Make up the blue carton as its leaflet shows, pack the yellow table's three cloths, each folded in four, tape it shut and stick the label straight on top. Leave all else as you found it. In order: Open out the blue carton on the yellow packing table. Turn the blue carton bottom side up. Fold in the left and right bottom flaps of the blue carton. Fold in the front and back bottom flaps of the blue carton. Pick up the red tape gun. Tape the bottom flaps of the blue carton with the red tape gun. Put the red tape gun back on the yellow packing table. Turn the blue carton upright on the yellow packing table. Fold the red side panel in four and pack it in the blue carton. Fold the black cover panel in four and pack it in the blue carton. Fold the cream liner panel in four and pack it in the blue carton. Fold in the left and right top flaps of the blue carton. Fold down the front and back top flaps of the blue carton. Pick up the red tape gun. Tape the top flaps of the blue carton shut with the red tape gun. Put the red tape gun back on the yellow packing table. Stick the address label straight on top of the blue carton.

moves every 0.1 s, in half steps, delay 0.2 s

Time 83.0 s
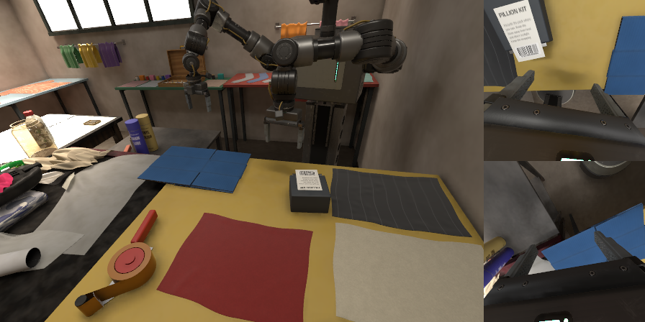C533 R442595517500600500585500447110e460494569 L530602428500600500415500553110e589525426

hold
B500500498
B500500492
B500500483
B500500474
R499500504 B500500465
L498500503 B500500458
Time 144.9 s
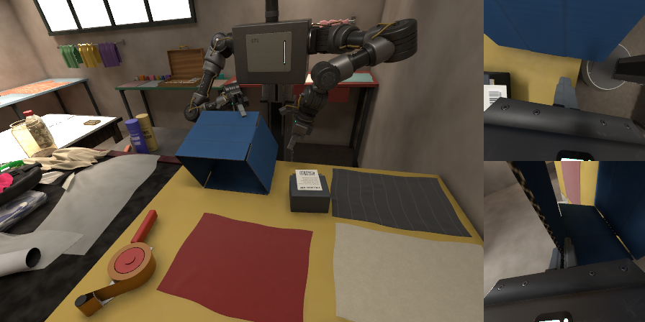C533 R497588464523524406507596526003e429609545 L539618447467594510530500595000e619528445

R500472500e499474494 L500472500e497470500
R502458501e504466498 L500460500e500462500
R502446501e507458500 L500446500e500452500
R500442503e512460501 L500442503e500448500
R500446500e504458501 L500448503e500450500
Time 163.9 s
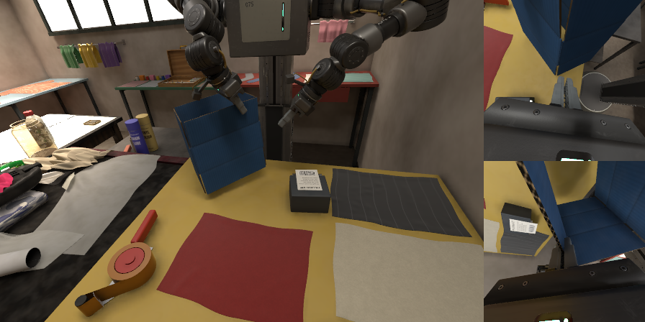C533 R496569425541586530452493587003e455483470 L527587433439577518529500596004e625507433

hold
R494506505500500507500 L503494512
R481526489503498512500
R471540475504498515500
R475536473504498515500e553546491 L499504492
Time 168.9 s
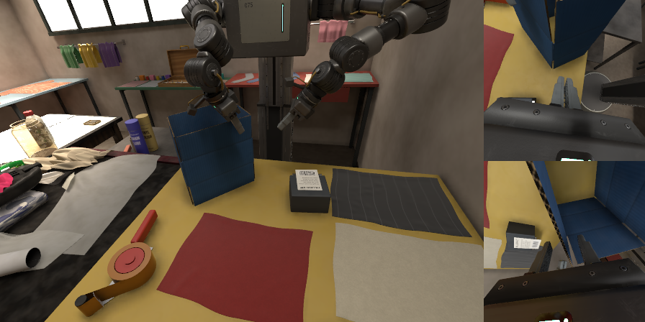C533 R490579421532589533452486586050e468498468 L527587433439577519529500596004e625507433

R474496499495498504500 L493488510501490491540
R451492497493498507500 L486476520503480482540
R435490495490500507500 L480468525502476477540
R434492497491500509500 L479468526502476477529
R435490495490498510500 L480468525501476478500
R439492496490498510500 L483468524502476480500
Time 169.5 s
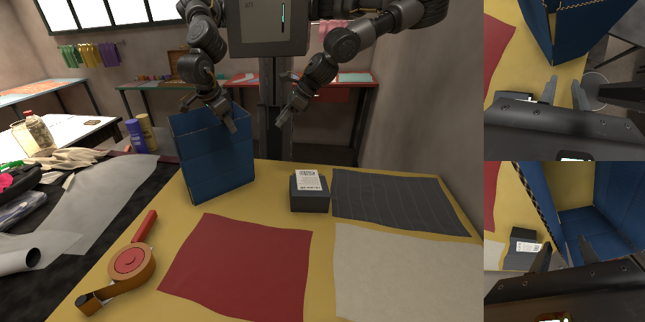C533 R481577420528592528452488587050e461492469 L524583437446583512516496599043e618501430

R440492494490498510500 L484468526504476478500
R439492496491500509500 L483468524504476478500
R436494496491500509500 L480470525502476477500
R435496498489498509500e463492508 L476472527502476477500
R438500500487498511500e461498509 L470478528502476477500
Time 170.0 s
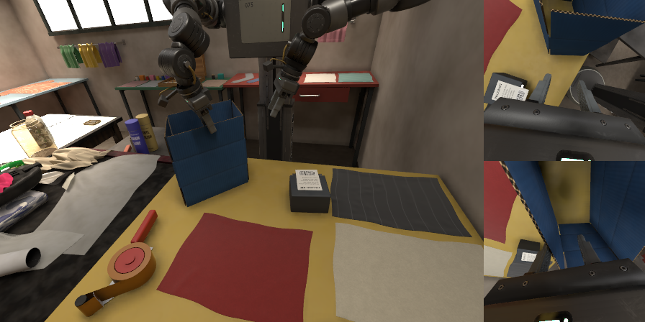C533 R465575418520596521452492587050e452487470 L520575443461592504494493600050e602490427

R440506504489498512500e456498510 L467482526502476477500
R440510504489498512500e451496514 L461486526502476477500e392458514
R439514506487498511500e444500516 L459488527504476478500e394466520
R439514506487500511500e443504518 L457490526504476478500e398472525
R440514508488500513500e444506519 L456490527504474478500
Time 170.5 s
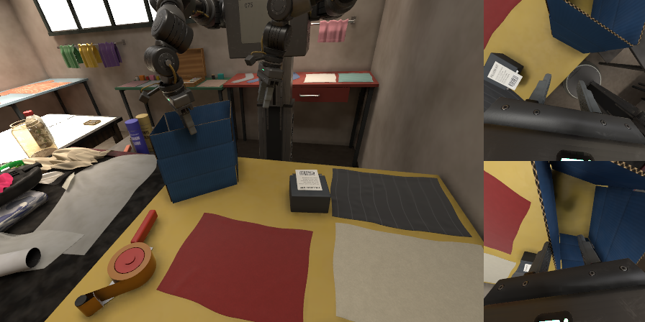C533 R449577418511599511451496587050e440486473 L512570449480598500471495596050e576479429

R441512507488498513500 L457490526502474477500
R447512506489498512500 L463490525501478478500
R466508503493500507500 L476492517500486486500
R486502502
hold
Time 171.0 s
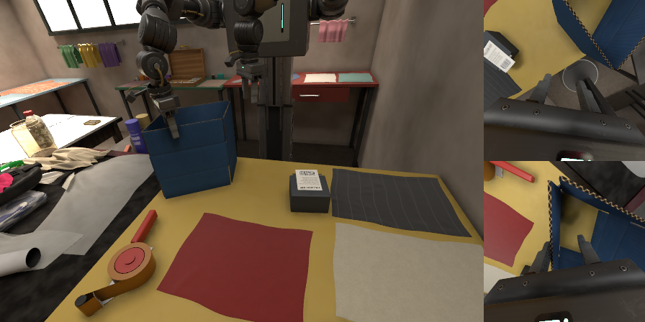C533 R435580420501600500450500587050e428487478 L501567456499600500451500587050e554475437

hold
hold
R500500500
L498500503
L498500503
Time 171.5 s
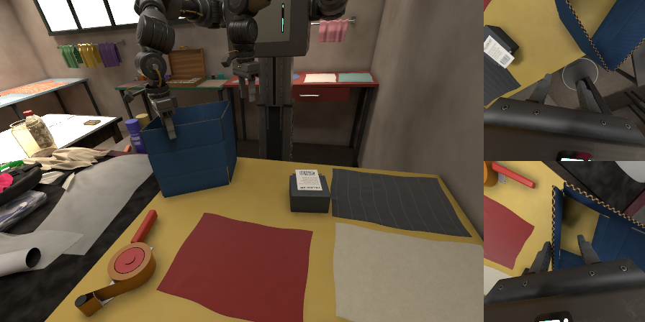C533 R434580420500600500450500587050e428487478 L501567456500600500450500587050e554475437

L499500502
hold
hold
hold
hold
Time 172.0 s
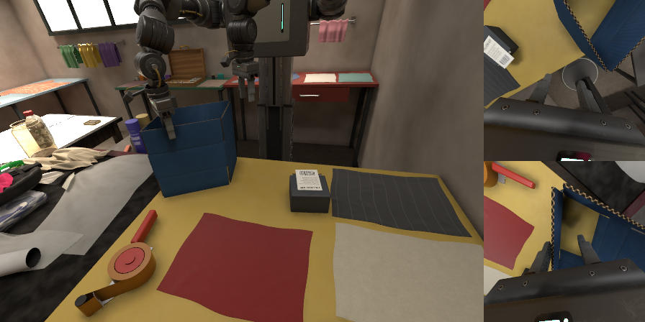C533 R434580420500600500450500587050e428487478 L501567456500600500450500587050e553475437

R501502496500510500480 L507500505
R503504490500522500500 L514500508
R504506488500530500500 L517500510
R504506488500530500500 L516500509
R504508488500528500500 L516500509502500501500
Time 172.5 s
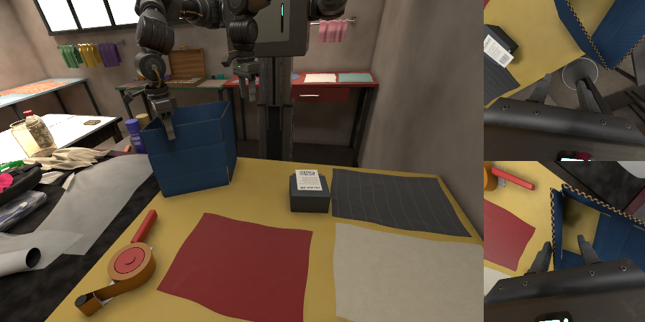C533 R434581418501600500462500592036e430489477 L503567457500600500450500587050e555475436

R501506488500526500500 L515500510
R500504493502518501500 L510500507
hold
hold
R500500500500500500470
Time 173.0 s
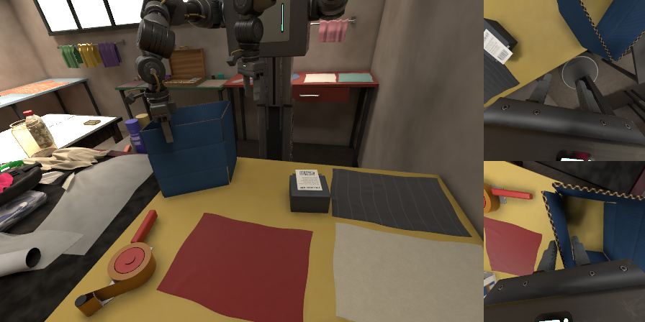C533 R435582416500600500479500598030e434492475 L505567459499600500450500587050e557475435

hold
hold
hold
R502498501
hold
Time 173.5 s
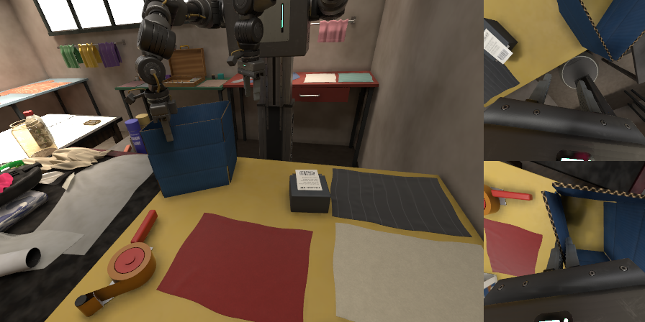C533 R435582416500600501479499598003e434492475 L505567459500600500450500587050e557475435

hold
hold
R500500500
hold
L503498500
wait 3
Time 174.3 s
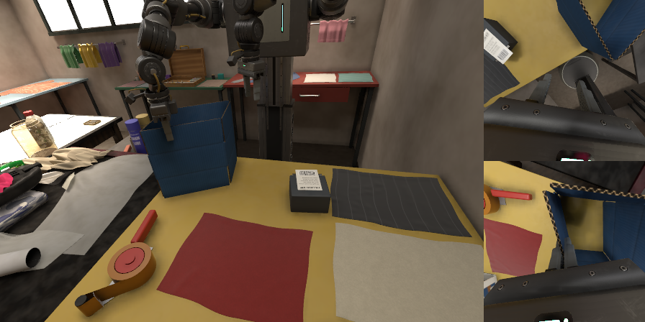C533 R435582416500600501479499598003e434492475 L506567459500600500450499587050e557475435

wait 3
R500488500
R500474500
R500466500
R504468501500498500500
R528478495500492500500
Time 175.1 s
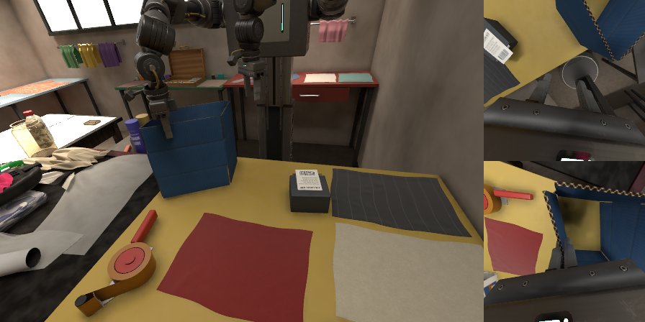C533 R435578416500600500479500598003e433489475 L506567459500600500450499587050e557475435

R554490487500484500500
R572500482501478498500
R574500482501478498500
R573500484500478500500
R570498484500478500500
